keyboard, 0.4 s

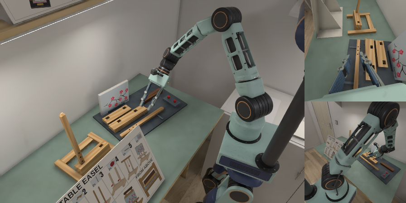R 0 858 958, -43 75 -51, -86 -17 48, 32. Base. Camera 1003, 2 66 75, 100 -4 0

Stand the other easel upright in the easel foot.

> d33 f50 w43 k13 e11
